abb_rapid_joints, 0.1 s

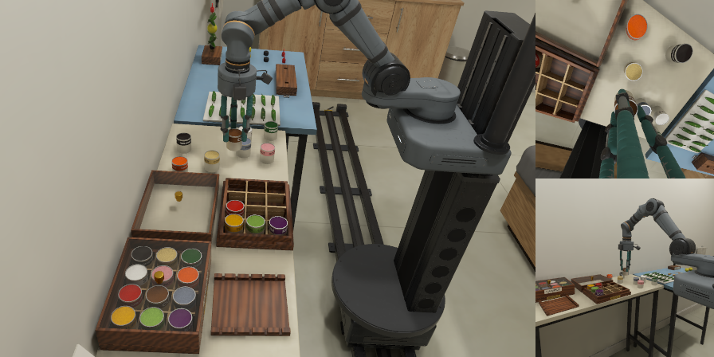R joints -8 0 35 90 -18 64 -79, 617 75 125, 1 -1 -100, 94 -34 1, 43. Torso joints 732. Base. Camera 560 1183 802, -4 -80 -60, -100 -1 7
MoveAbsJ [-7.8,-0.2,34.7,90.3,-18.2,64.0,-79.1], vmax, fine, tool0;
g_MoveTo 43.2;
Set_torso [732.1];
Set_base [0.0,0.0,0.0];

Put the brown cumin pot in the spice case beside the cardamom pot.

MoveAbsJ [-11.6,-2.1,33.4,93.0,-17.1,62.2,-74.7], vmax, fine, tool0;
g_MoveTo 39.1;
Set_base [0.0,0.1,0.0];
